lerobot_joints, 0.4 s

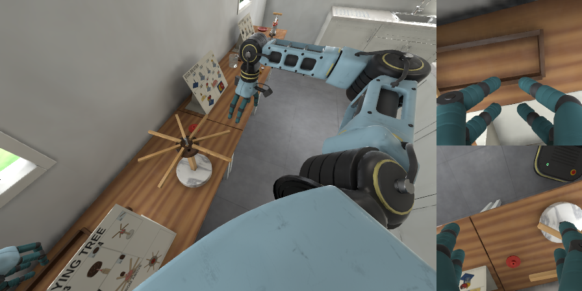R joints 117 76 -116 103 -84 89 100, 443 -390 339, -1 0 -100, -26 97 1, 112, tips 18 -66 131, 19 67 131, -19 66 131, -19 -66 131. L joints 64 83 -89 98 -97 66 -54, 401 448 162, 0 -1 -100, 33 -94 1, 20, tips 19 18 131, 19 -18 131, -19 -18 131, -19 18 131. Torso joints 819. Base. Camera 113 -41 739, 48 -33 -81, -56 -83 0
{"right_j1.pos": 116.5, "right_j2.pos": 76.3, "right_j3.pos": -116.1, "right_j4.pos": 103.3, "right_j5.pos": -83.8, "right_j6.pos": 88.7, "right_j7.pos": 100.4, "right_grip.pos": 100, "right_thumb_x.pos": 18.3, "right_thumb_y.pos": -66.3, "right_thumb_z.pos": 131.3, "right_index_x.pos": 18.6, "right_index_y.pos": 66.6, "right_index_z.pos": 131.5, "right_middle_x.pos": -18.6, "right_middle_y.pos": 65.8, "right_middle_z.pos": 131.5, "right_ring_x.pos": -18.6, "right_ring_y.pos": -65.8, "right_ring_z.pos": 131.1, "left_j1.pos": 63.7, "left_j2.pos": 82.8, "left_j3.pos": -88.6, "left_j4.pos": 98.2, "left_j5.pos": -96.5, "left_j6.pos": 65.6, "left_j7.pos": -54.2, "left_grip.pos": 18, "left_thumb_x.pos": 18.6, "left_thumb_y.pos": 18.3, "left_thumb_z.pos": 130.6, "left_index_x.pos": 18.6, "left_index_y.pos": -17.6, "left_index_z.pos": 131.0, "left_middle_x.pos": -18.6, "left_middle_y.pos": -17.7, "left_middle_z.pos": 130.9, "left_ring_x.pos": -18.6, "left_ring_y.pos": 17.9, "left_ring_z.pos": 130.9, "t1.pos": 818.9, "forward.pos": 0.0, "left.pos": 0.0, "turn_left.pos": 0.0}

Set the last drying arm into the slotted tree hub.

{"right_j1.pos": 116.5, "right_j2.pos": 76.3, "right_j3.pos": -116.1, "right_j4.pos": 103.3, "right_j5.pos": -83.8, "right_j6.pos": 88.7, "right_j7.pos": 100.5, "right_grip.pos": 100, "right_thumb_x.pos": 18.2, "right_thumb_y.pos": -66.2, "right_thumb_z.pos": 130.9, "right_index_x.pos": 18.6, "right_index_y.pos": 66.5, "right_index_z.pos": 131.5, "right_middle_x.pos": -18.6, "right_middle_y.pos": 65.9, "right_middle_z.pos": 131.0, "right_ring_x.pos": -18.6, "right_ring_y.pos": -65.9, "right_ring_z.pos": 131.0, "left_j1.pos": 56.5, "left_j2.pos": 87.7, "left_j3.pos": -91.2, "left_j4.pos": 83.8, "left_j5.pos": -87.2, "left_j6.pos": 55.1, "left_j7.pos": -68.8, "left_grip.pos": 18, "left_thumb_x.pos": 18.6, "left_thumb_y.pos": 18.3, "left_thumb_z.pos": 130.6, "left_index_x.pos": 18.6, "left_index_y.pos": -17.6, "left_index_z.pos": 131.0, "left_middle_x.pos": -18.6, "left_middle_y.pos": -16.9, "left_middle_z.pos": 130.8, "left_ring_x.pos": -18.6, "left_ring_y.pos": 17.5, "left_ring_z.pos": 130.8, "t1.pos": 818.9, "forward.pos": 0.0, "left.pos": 0.0, "turn_left.pos": 0.0}
